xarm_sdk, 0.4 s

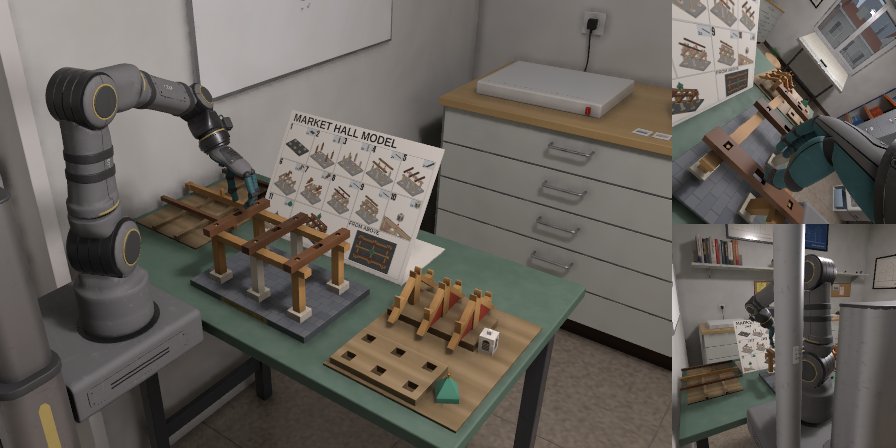R 369 -27 184, 0 0 -100, 0 -100 0, 27, tips 13 20 104, 18 59 105, 3 59 105. Base. Camera -498 -949 803, 69 54 -48, 61 -79 0
arm.set_servo_cartesian([368.9, -27.4, 184.0, -179.8, -0.1, 0.0])
arm.set_gripper_position(285)
arm.move_thumb(12.7, 19.5, 104.4)
arm.move_index(18.0, 59.1, 105.2)
arm.move_middle(3.2, 59.3, 105.3)
base.move(0.0, 0.0, 0.0)

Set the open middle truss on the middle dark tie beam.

arm.set_servo_cartesian([396.8, -125.7, 203.8, -179.9, 0.0, 0.0])
arm.set_gripper_position(288)
arm.move_thumb(12.8, 20.0, 104.5)
arm.move_index(17.9, 58.6, 105.2)
base.move(0.2, 0.0, 0.0)
